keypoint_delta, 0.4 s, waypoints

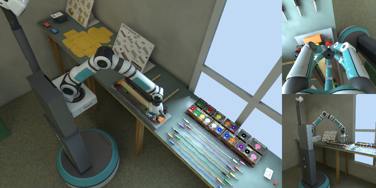R 142 1330 865, 0 100 0, -91 0 41, 26, tips 0 -20 145, 20 -7 145, 13 17 145, -13 17 145, -21 -7 145. Base. Camera 1446, 3 78 62, 100 -3 0

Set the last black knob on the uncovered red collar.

R500508499486500506513500494t500513493i478503488m487485489r512485489l520506488 B500500500
